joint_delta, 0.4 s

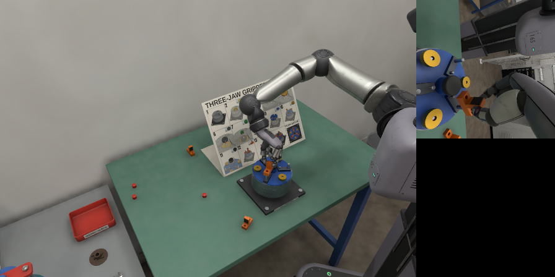R joints 105 46 66 97 -36 -80 -135, 406 -65 1017, 7 39 -92, -97 24 3, 5, tips 13 27 104, 13 52 105, 6 38 53, -8 36 46. Torso joints 833. Base. Camera 373 659 1721, 24 -73 -64, -96 -27 -5

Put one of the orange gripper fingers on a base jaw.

R493499496500496507495495t502515495i502486495m500500500r500500500 B500500500
